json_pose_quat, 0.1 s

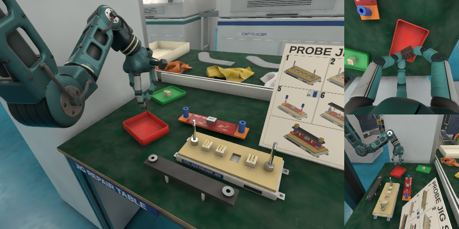R 460 54 127, 0 -1 -100, -80 60 0, 21, tips 0 -8 153, 34 20 154, -7 4 152. Base. Camera 9 -303 408, 73 42 -53, 46 -89 -8
{"arm": {"position": [0.460, 0.054, 0.127], "rotation": [0.003, 0.448, -0.894, 0.003], "gripper": 0.021, "thumb": [0.000, -0.008, 0.153], "index": [0.034, 0.020, 0.154], "middle": [-0.007, 0.004, 0.152]}, "base": [0.000, 0.000, 0.000]}

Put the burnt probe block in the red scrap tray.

{"arm": {"position": [0.463, 0.069, 0.077], "rotation": [-0.001, 0.460, -0.888, 0.002], "gripper": 0.006, "thumb": [0.000, -0.007, 0.152], "index": [0.029, 0.016, 0.153], "middle": [-0.004, 0.003, 0.151]}, "base": [0.000, 0.000, -0.001]}
